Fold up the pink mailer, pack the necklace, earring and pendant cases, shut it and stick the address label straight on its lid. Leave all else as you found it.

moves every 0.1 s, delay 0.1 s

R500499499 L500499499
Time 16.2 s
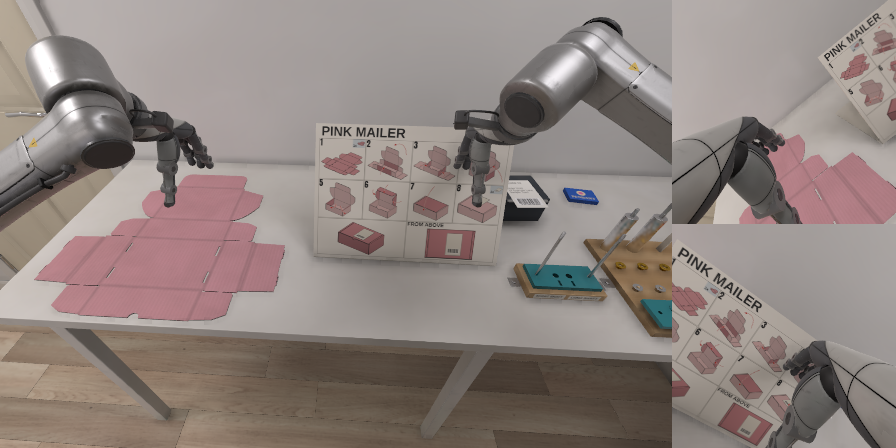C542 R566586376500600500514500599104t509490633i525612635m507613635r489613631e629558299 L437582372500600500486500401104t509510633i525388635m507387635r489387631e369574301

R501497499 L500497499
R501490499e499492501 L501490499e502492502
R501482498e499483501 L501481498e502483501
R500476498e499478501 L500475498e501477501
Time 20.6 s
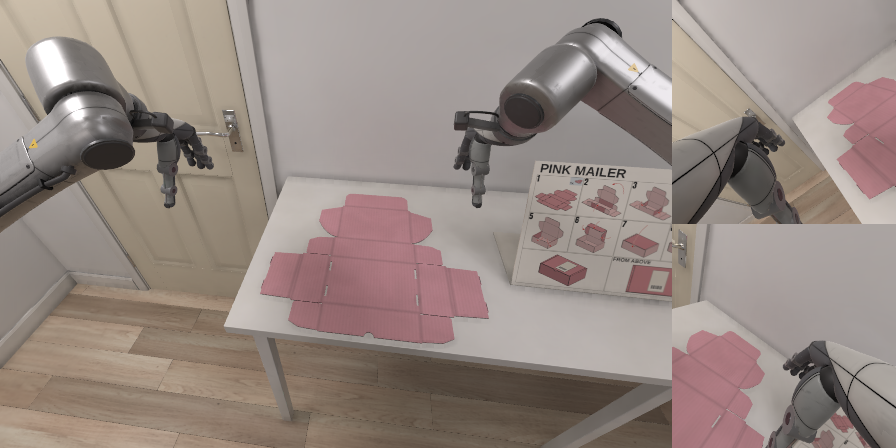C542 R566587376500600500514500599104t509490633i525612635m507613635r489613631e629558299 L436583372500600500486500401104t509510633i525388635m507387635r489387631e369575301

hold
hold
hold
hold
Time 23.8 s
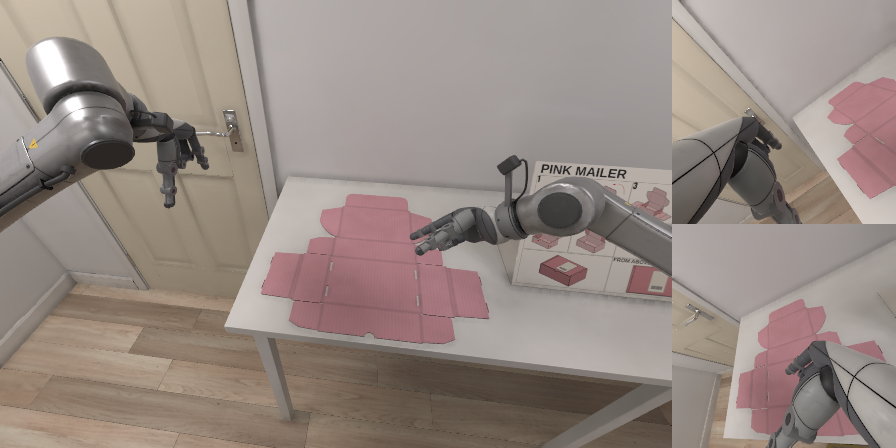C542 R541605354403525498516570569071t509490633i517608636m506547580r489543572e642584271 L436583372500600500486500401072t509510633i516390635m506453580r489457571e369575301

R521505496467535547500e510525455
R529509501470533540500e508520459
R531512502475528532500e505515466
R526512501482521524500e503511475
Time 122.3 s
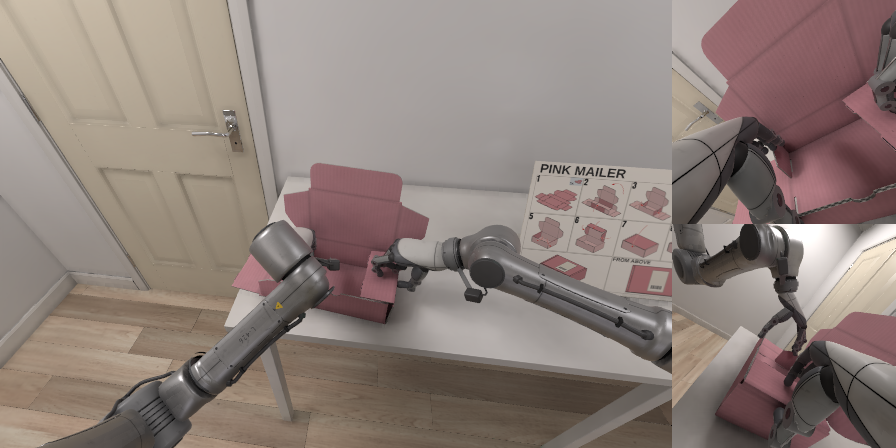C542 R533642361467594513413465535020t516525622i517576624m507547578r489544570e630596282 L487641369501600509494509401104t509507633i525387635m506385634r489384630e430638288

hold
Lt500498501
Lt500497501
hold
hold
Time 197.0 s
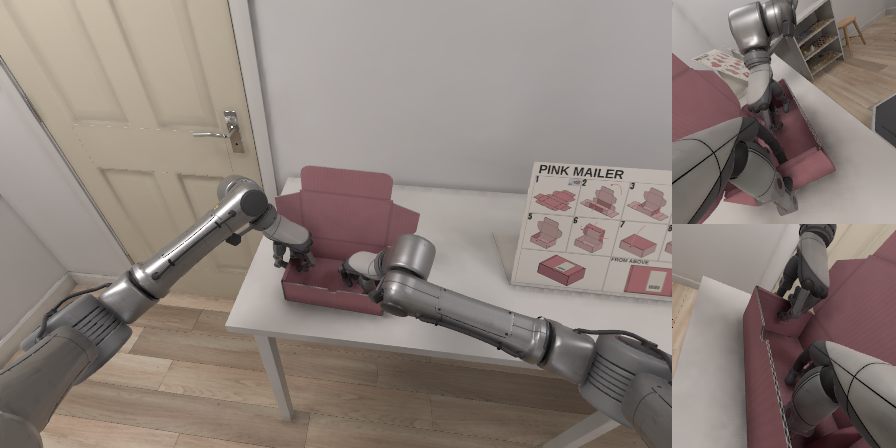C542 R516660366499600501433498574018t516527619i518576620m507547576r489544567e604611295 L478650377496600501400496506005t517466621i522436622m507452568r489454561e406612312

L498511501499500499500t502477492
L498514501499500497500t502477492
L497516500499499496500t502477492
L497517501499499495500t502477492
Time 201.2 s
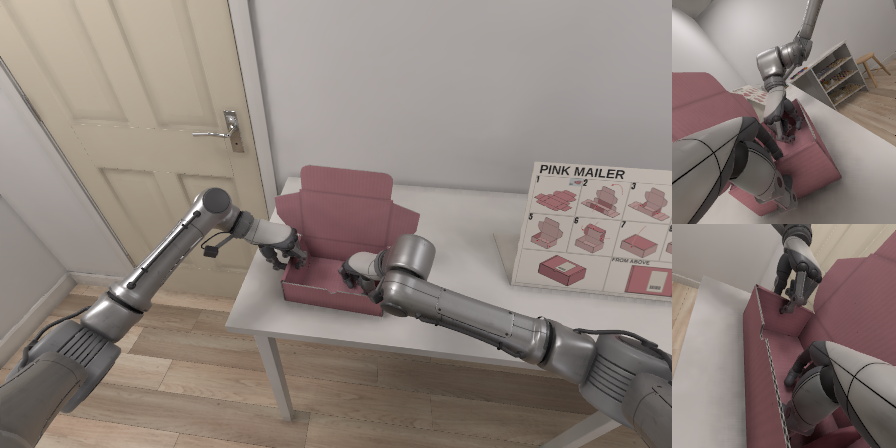C542 R516661366499600501433499574014t516529619i518572620m507547579r489544570e604611294 L477649376530595498405530506004t517464622i519435624m507452568r489454561e403618304

L505501501501500526500
R504519497 L506504500501500532500
L506506500501500532500t500503500i500498500
L506507501502500530500t499506500i499495499m500501503r500501503
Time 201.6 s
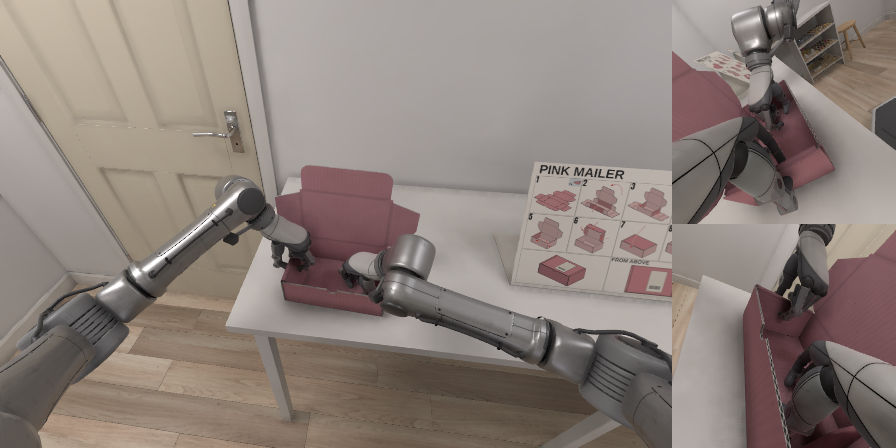C542 R516661366499600501433499574014t517529619i518572620m507547579r489544570e604611294 L478650377485599500401485506008t517467622i519432624m507452568r489454561e408610315

L504506501502500523500t499506500i499495499m500501507r500502506
L502503500501500511500i498497499m500502508r500503507
L500501500t500495499i500506498m500500508r500502507
L500501500500500500500t501493499m500500504r500500503
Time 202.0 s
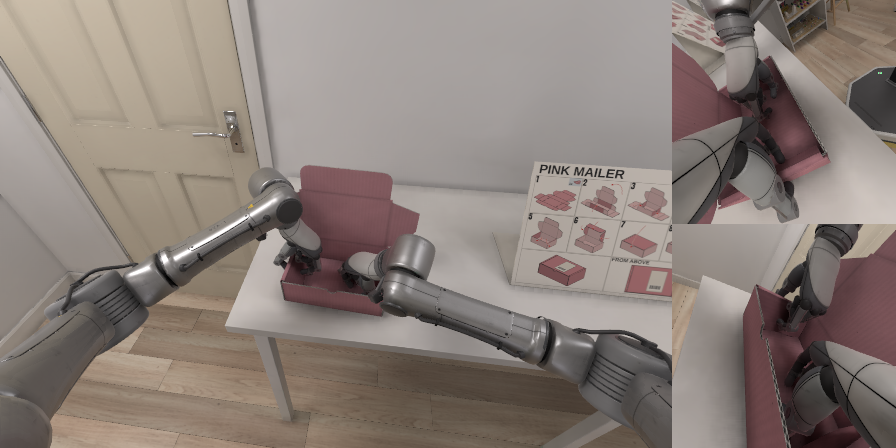C542 R516661366499600501433499574014t517529619i518572620m507547579r489544570e603611294 L478651376465594502406465505015t516472622i518427623m507454575r489456567e412607319

Li501508499m500499501
L500500501t500494499m500500499r500499499
Li501507498m500500498r500500498
Lt500493498i501508497m500500498
Lt500492498i501509497m500500498r500500498
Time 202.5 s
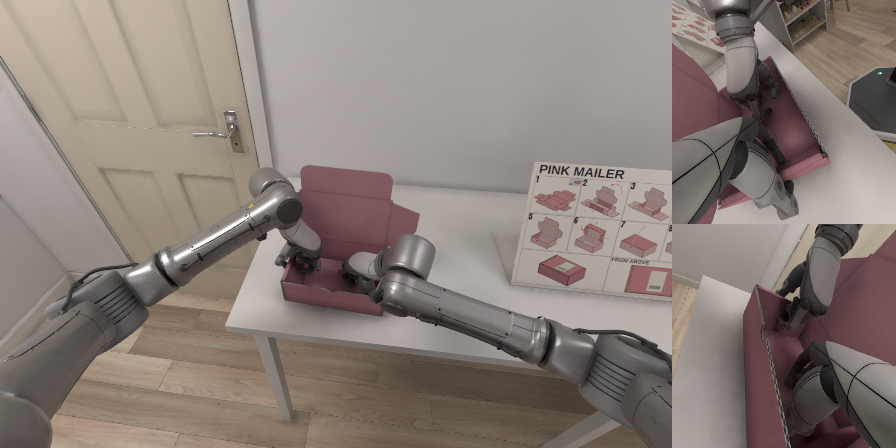C542 R516661366499600501433499574014t517529619i518572620m507547579r489544570e604611294 L478651376465594502406465505012t516469622i518429624m507453577r489456568e412607319

Lt501491497i502510496m500500498
L499500501500500498500
L497498501500500492500t501490497i502511496r500499499
L496497500499500487500t501490497i502512496m500500499
L495496500499500484500t501489497i502512496r500500499
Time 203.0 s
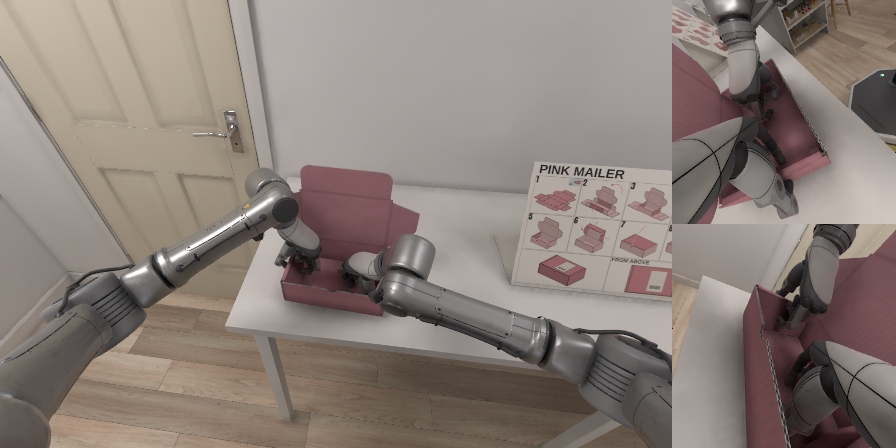C542 R516661366499600501433499574014t517529619i518572620m507547579r489544570e603611294 L478651376473596501404473506010t517468622i518431623m507453575r489455566e409608316

L495495501499499482500t501488496i502512495m500500498r500500499
L494495501499499481500t501486496i501511496
L494496501499499484500t501484494i501510496m500501498r500500499
L495499501499499491500t501484494i501511496m500501499r500500499
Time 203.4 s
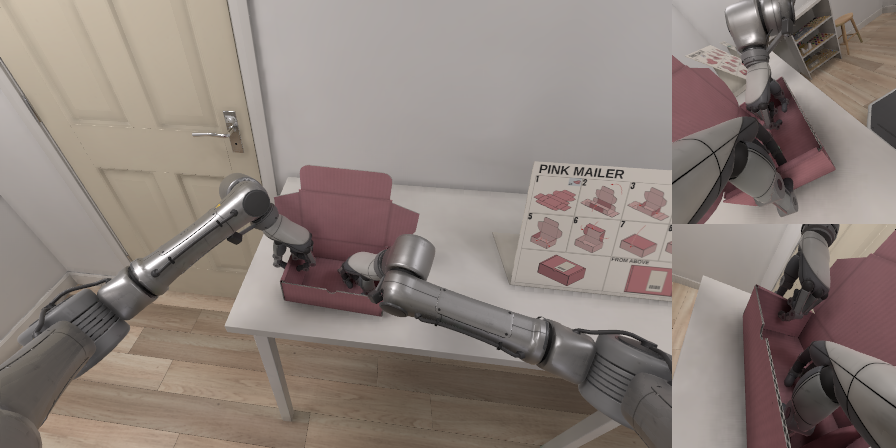C542 R516661366499600501433499574014t517530619i518573620m507547579r489544570e603611294 L478649376496600500400496506007t517466622i519436622m507450574r489455565e405611312

Lt501486494i502514493m500501498
Lt501486495i503516492r500499499
Lt501486495r500499499
Lt501485494i503517491m500500499r500499499
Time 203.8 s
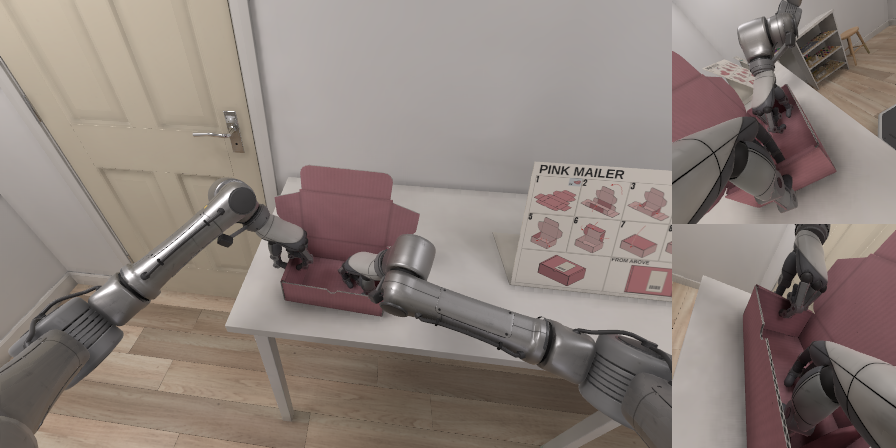C542 R516661366499600501433499574014t517529619i518572620m507547579r489544570e604611294 L477649376504600499400504506003t518463622i519434624m507452571r489454564e404612310

L499500501t501484494i503518491r500500499
Lt501484493i503519490m500500499r500500499
Lt501483493r500500499
R503513497 Lt501482492i504520489m500500499r500500499
R503500497t499494503i499505504m500500501r500500501 Lt501482492m500499499
R498490500499506500500 Lt501481492i504521488m500499498r500499499
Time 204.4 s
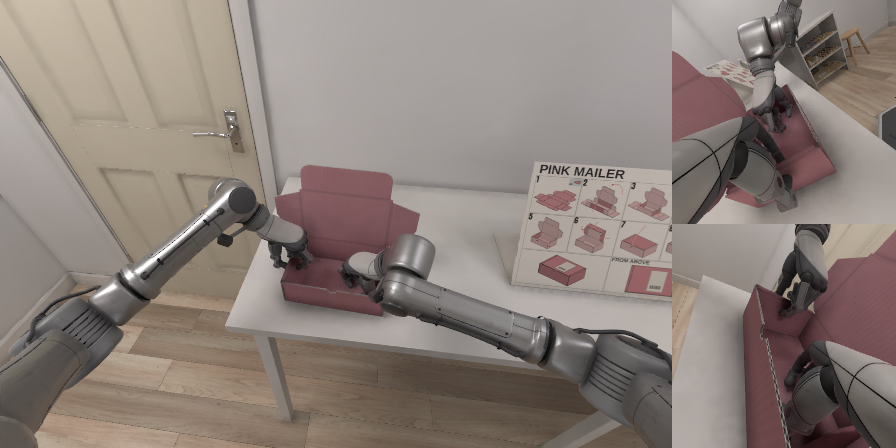C542 R516660366500600500433500574015t516529619i518573620m507547579r489544570e604611294 L477649376504600499400504506003t518463622i519434624m507452570r489454562e404612310

R483489509498520503500m500500501 Lt501481492i502522488r500499499
R469492514498531505500m500500501 Lt502480492
R464495515498535505500 Lt502480492r500500499
R469499513498531505500 Lt502480491i501521488
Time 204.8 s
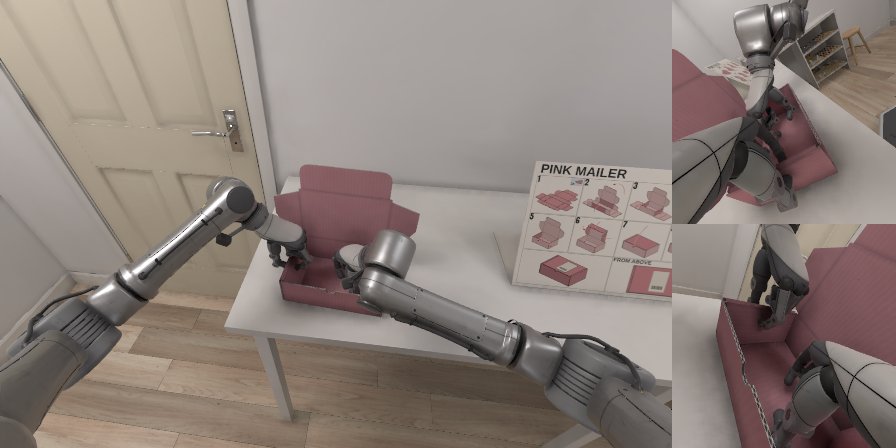C542 R507657369494600497461500592022t515524622i517577624m507547580r489544571e594616293 L477649376504600499400504505003t518463622i522435623m507451568r489453561e403612308

R484507507499517503500 Lt502480491
R496515501 Lt502480491
R501517499e498503497 Lt502480491
R501518498e499502498 Lt502479491
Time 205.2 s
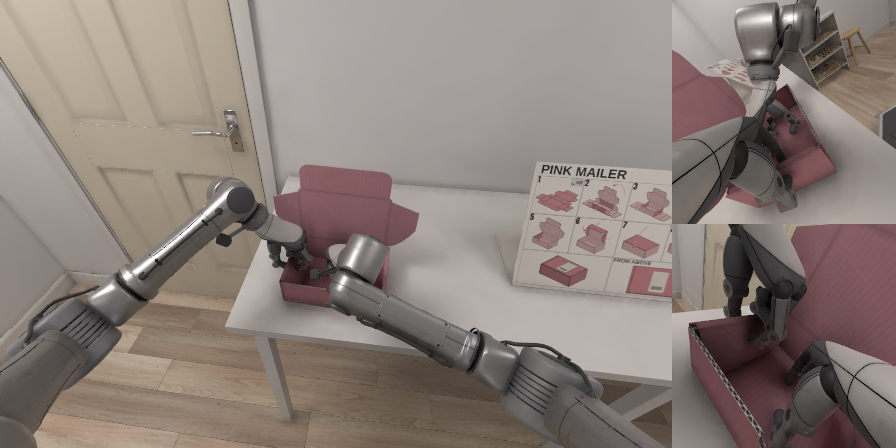C542 R501660373489599498482500598022t515523621i517577622m507547580r489544571e580622293 L477649376504600499400504506004t517463622i520435623m507451568r489453560e403612309

R502521498500500499500i500502502 Lt503479491
R502523498t500503502i500499502m500500499 L501499500t503479491
Rt500507502i500495501m500500497r500500497 L501496500500500499500t503479491
Rt500512500i501491499m500500496 L500493500t503479491i503520488
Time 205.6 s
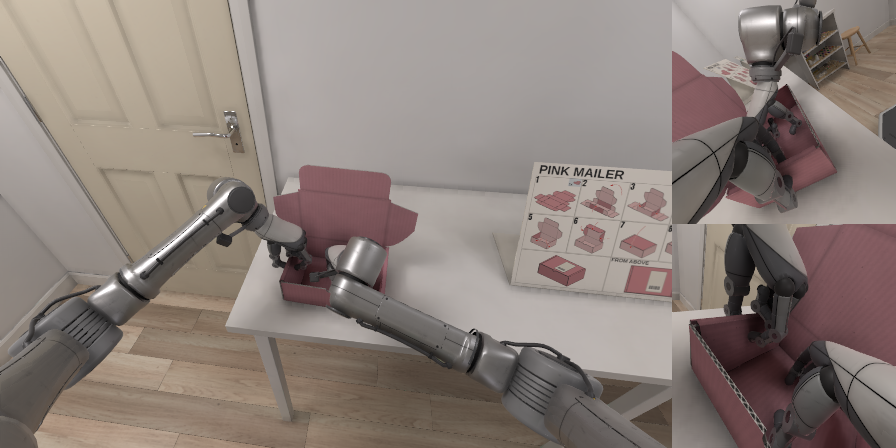C542 R501661374489599499482499598023t515522619i517576621m507547580r489544571e580622295 L477649377504600499400504506004t517463622i520436623m507451568r489453560e404612310

Rt501515499i502488498r500500497 L500491500500500498500t503479490
Rt501515500m500500497r500500497 L500489500500500498500t503478490
Rt500511501i500497501m500500497r500500497 L501490501500500498500t503478490
Rt499501503i499504503m500500497r500501497 L502492501500500498500t503478490i503516491
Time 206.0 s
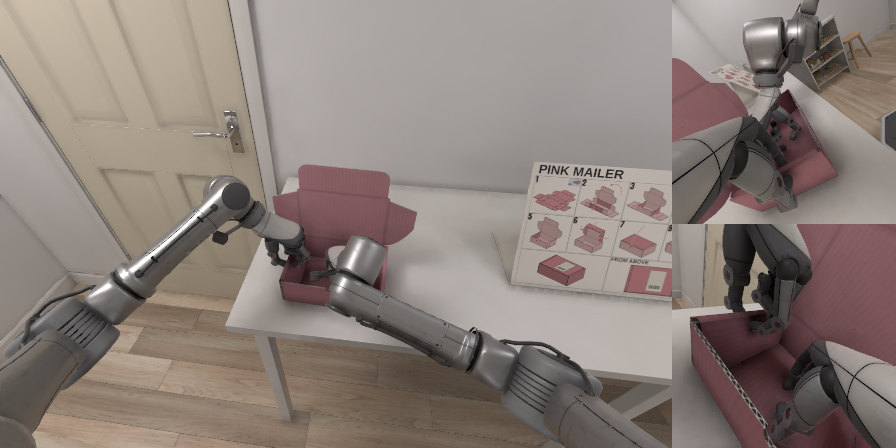C542 R501661374490599498482500598006t517534617i520564618m507547575r489544567e580622295 L476646377508600499400508506002t517463623i519439622m507451568r489453560e403612310

Rt498493504i498508504m500500497r500501497 Lt503478490i503514492
Rt497490505i498510505m500500497r500501497 Lt503478489
Rt497489505i498511505r500501498
Ri498511505m500501499r500501500 L502498500
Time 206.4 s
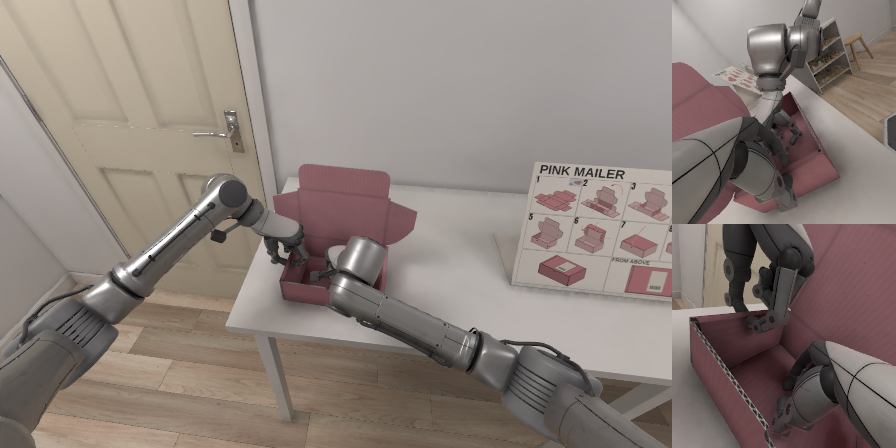C542 R501661374490599498481500598002t518538617i519564618m507547571r489545563e580622295 L476645377509600499401509506001t517463623i524441621m507451568r489453560e402612310

Rt497488505i498511505m500500502r500500502
Ri498511505m500500503r500499503
Ri498511505m500500504r500499504
Ri498511505m500500504
Rr500499503
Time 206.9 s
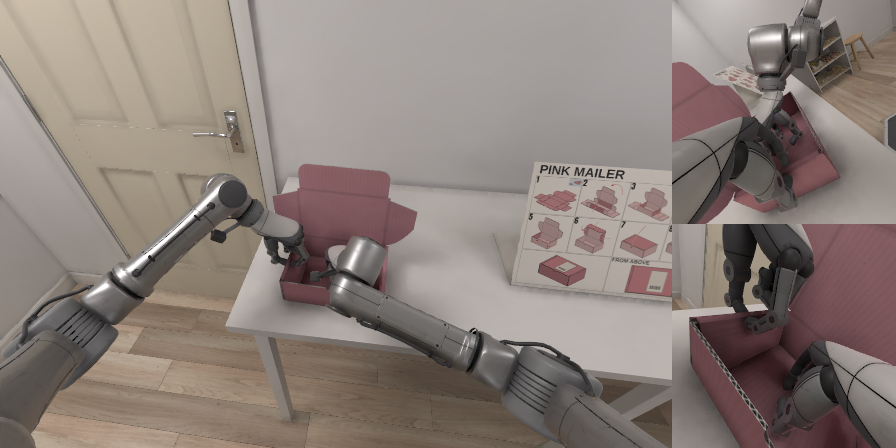C542 R501661374489599499481499598003t518537617i519565618m507547574r489544565e580622294 L476645377509600499401509505001t517463622i524441621m507451568r489453560e402612309

Rt498487505i498511505m500500503 Lt505478489i498513492
R502514497i497512506r500500502
R502500497t495478514i496522514m500500502r500500502 Lt506478489
R502489497500497499500t493464517i496538517m500500502r500500502 L501499501t506477488i501513493
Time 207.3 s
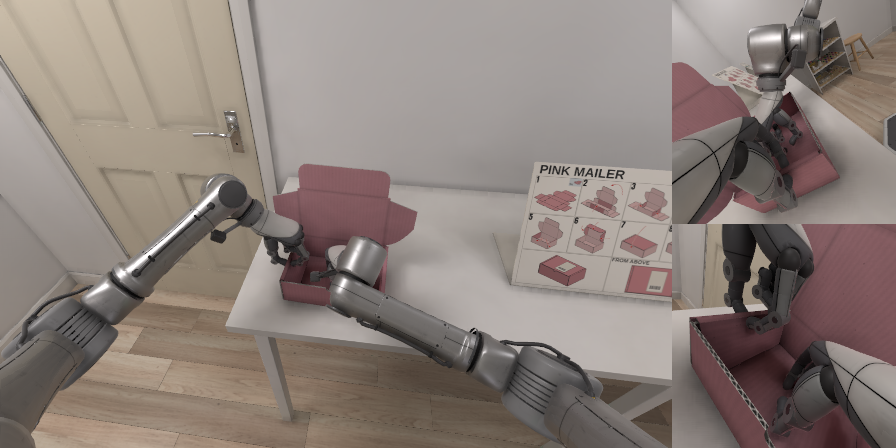C542 R501661374489599499481499598003t518537617i519566619m507547577r489544568e580622294 L477645376509600499401509506001t517463623i521440621m507451568r489453560e402612309

R504491497501489499500t492458512i496540513m500500502r500500502 Lt506477489i501512494
R506500497501483499500t494463502i500531503 L502500500t506478489
R507504496501481499500t495468495i502513498 L502500499t506478489i500514493
R506502496502480500500t498481494i502504499 Lt506479489i503514493
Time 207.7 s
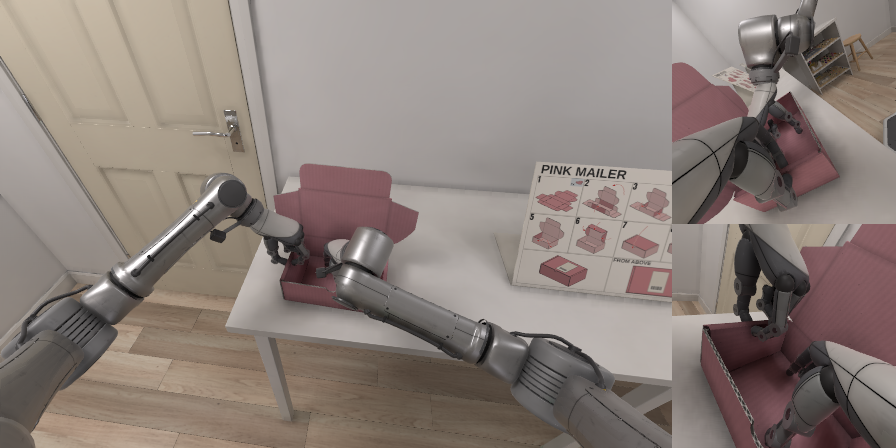C542 R502656373491600498468499595062t510500635i515609635m507547580r489544571e585618296 L477645376509600499401509506001t518462622i519439622m507451568r489453560e402611309

R505498497503479500500 Lt506478489
R504497497503480500500t500498499 Lt506478489
R504496497502480500500t501506503e517479511 Lt506479490i501515492
R504496498502480500500t501508503 Lt506480490
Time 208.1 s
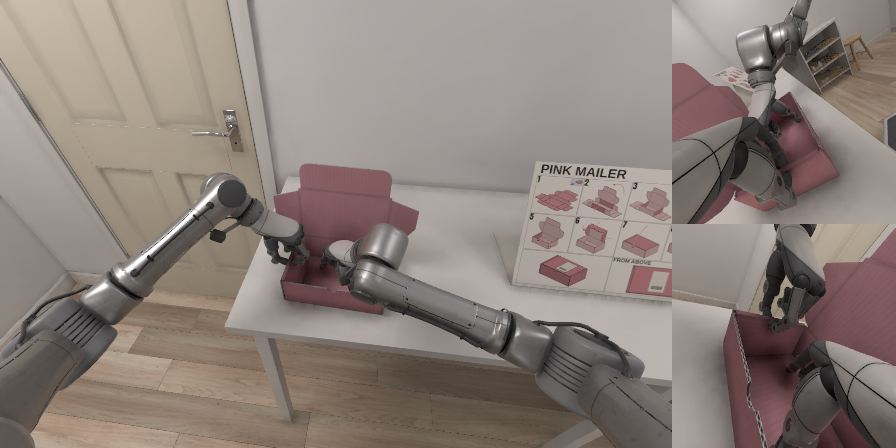C542 R504657371493600499438497578081t508482630i517610635m507547580r489544571e594610299 L477645376509600499401509506000t518461622i522438622m507451568r489453560e402611308

R505497498502480500500t501507503 Lt506480490
R505497498502480500500 Lt506480490i503515492
R504496498502480500500 Lt506480490
R504496498502480499500 Lt506480490
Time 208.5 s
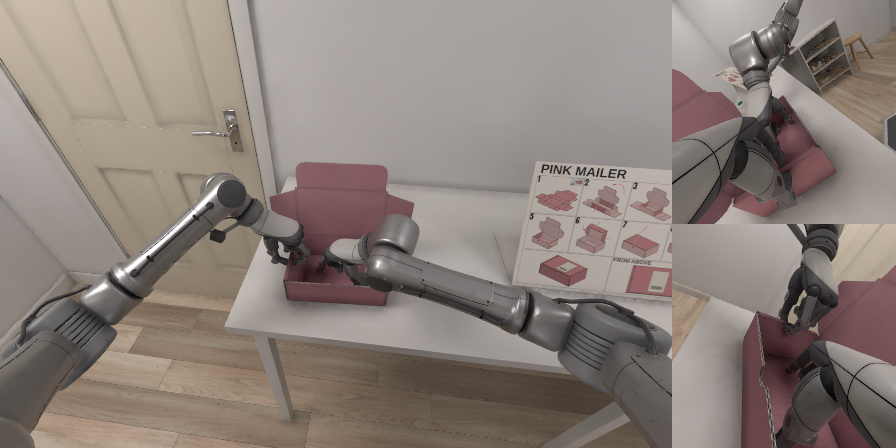C542 R505656371494600500419495559073t509489633i517610635m507547580r489544571e598604302 L476645376509600499401509506000t518461622i519438623m507451568r489453560e402611308

R505497497502480499500 Lt506480490
R503497498501484500500 Lt506480490
R500499499500492500500 Lt506480490
R498501499 Lt506480490
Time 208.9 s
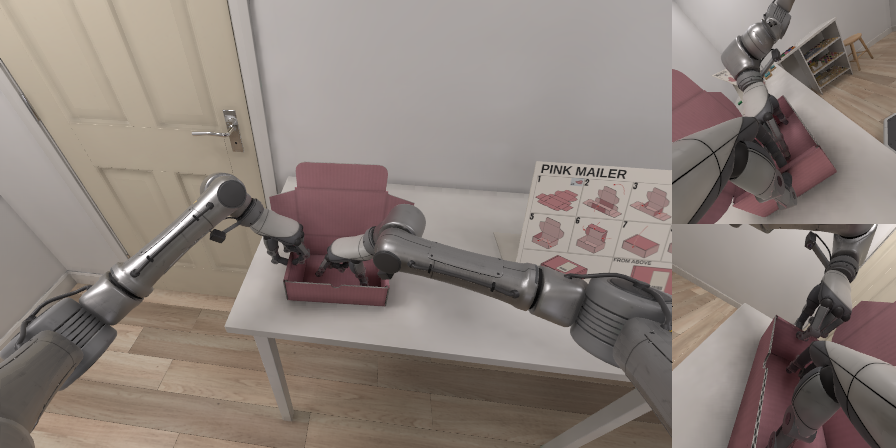C542 R506655370495600502406494534073t509490633i517610635m507547580r489544571e600595306 L476645376509600499401509506000t518461622i519438623m507451568r489453560e402611308

R497502499 Lt506480490
R496502500500500500500 Lt506480490
R496504500 Lt506480490
R498506499 Lt506480490
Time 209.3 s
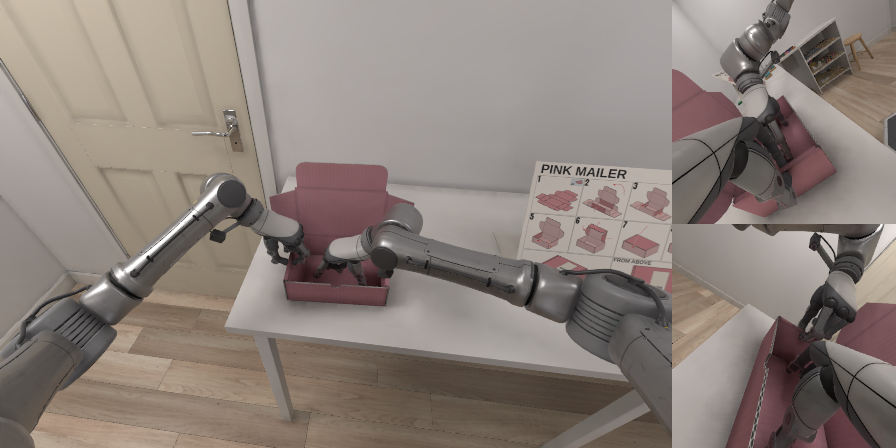C542 R505656370495600501405495532073t509490633i517610635m507547580r489544571e598595307 L476645376509600499401509506000t518461622i519437623m507451568r489453560e402611308

R500506499 Lt506480490
R501506499 Lt506480490
R501506498 Lt506481490
Lt506481490
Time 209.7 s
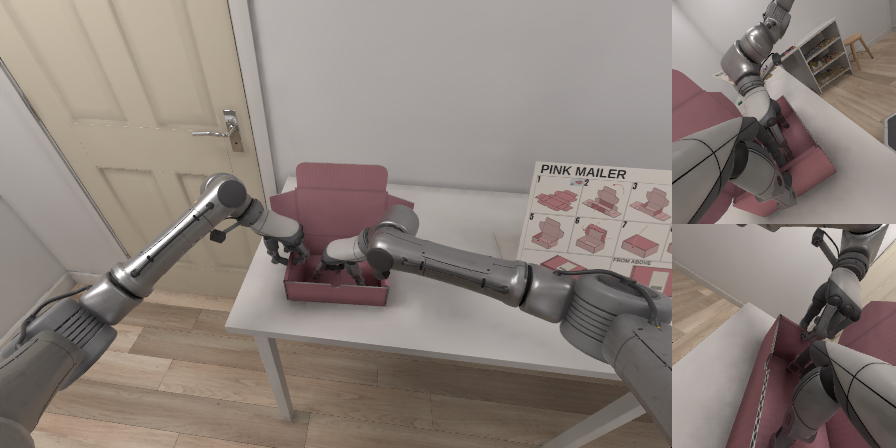C542 R504657371496600502405495532075t509488632i517610635m507547580r489544571e597596308 L477645376509600499401509506000t518461622i519437623m507451568r489453560e402611308

Rt501503501 Lt506481490
Lt506481490
Lt506481490
Rt501504501 Lt506481490
Lt504488495i502510496
